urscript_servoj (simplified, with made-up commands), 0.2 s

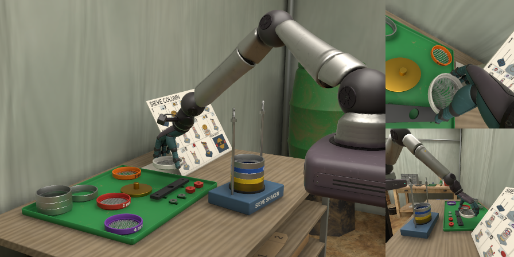R joints 33 67 25 70 -71 17 53, 710 -206 89, 0 0 -100, 95 -32 1, 96, tips 15 -9 124, 22 103 125, 4 103 125, -13 99 122, -27 97 106. Torso joints 776. Base. Camera -113 1058 551, 48 -84 -23, -87 -50 0
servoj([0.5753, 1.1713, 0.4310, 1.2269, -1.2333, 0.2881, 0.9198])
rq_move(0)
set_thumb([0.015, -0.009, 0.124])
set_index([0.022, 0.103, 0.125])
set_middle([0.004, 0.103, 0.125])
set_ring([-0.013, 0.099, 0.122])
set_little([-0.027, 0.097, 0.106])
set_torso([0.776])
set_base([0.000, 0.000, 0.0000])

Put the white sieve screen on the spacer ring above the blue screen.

servoj([0.6294, 0.9702, 0.3734, 1.5109, -1.2953, 0.1742, 1.0157])
rq_move(39)
set_thumb([0.017, 0.042, 0.124])
set_index([0.020, 0.075, 0.129])
set_middle([0.004, 0.084, 0.125])
set_ring([-0.012, 0.092, 0.122])
set_torso([0.775])
set_base([0.000, 0.000, -0.0001])
